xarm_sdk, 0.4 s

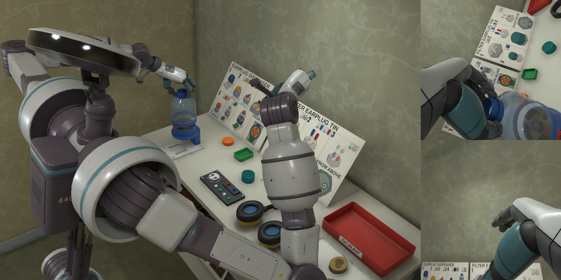R 641 -70 561, 40 74 -55, 89 -15 43, 119, tips 21 -14 152, 30 130 154, 6 130 155. L 622 495 300, 37 17 -92, -69 71 -15, 44, tips 22 -26 153, 34 -90 155, 9 -90 154. Camera -253 -874 1193, 49 65 -58, 80 -60 0
right.set_servo_cartesian([641.0, -70.2, 560.9, 141.7, -45.7, 109.6])
right.set_gripper_position(850)
right.move_thumb(21.3, -13.6, 151.9)
right.move_index(29.9, 129.6, 153.6)
right.move_middle(5.8, 130.3, 154.5)
left.set_servo_cartesian([621.8, 495.2, 299.6, -170.8, 22.0, -132.0])
left.set_gripper_position(312)
left.move_thumb(21.6, -25.9, 153.2)
left.move_index(34.5, -90.2, 154.6)
left.move_middle(9.5, -89.6, 154.3)

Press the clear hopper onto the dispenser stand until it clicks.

right.set_servo_cartesian([641.3, -70.2, 560.5, 141.7, -45.7, 109.6])
right.move_thumb(21.2, -13.5, 151.9)
right.move_index(30.0, 129.5, 153.6)
left.set_servo_cartesian([623.9, 495.1, 284.2, -171.8, 21.4, -131.9])
left.set_gripper_position(206)
left.move_thumb(24.4, -62.8, 141.4)
left.move_index(31.9, -70.9, 149.8)
left.move_middle(8.7, -72.4, 148.3)
